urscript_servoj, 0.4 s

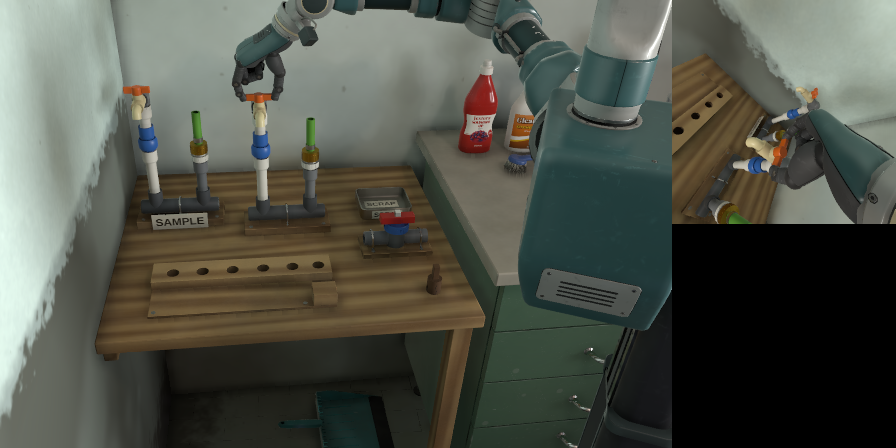R joints 116 62 -112 87 91 -55 -4, 628 -331 330, 8 -21 -97, 90 44 -2, 28, tips 15 18 124, 14 77 125, 6 45 63, -10 43 56, -22 42 50. Torso joints 743. Base. Camera 131 734 793, 25 -80 -54, -95 -32 3
servoj([2.0253, 1.0744, -1.9588, 1.5249, 1.5902, -0.9656, -0.0647])
rq_move(181)
set_thumb([0.015, 0.018, 0.124])
set_index([0.014, 0.077, 0.125])
set_middle([0.006, 0.045, 0.063])
set_ring([-0.010, 0.043, 0.056])
set_little([-0.022, 0.042, 0.050])
set_torso([0.743])
set_base([0.000, 0.000, 0.0000])

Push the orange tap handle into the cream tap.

servoj([2.0319, 1.0778, -1.9556, 1.5312, 1.5902, -0.9791, -0.0636])
rq_move(220)
set_thumb([0.017, 0.042, 0.119])
set_index([0.017, 0.053, 0.120])
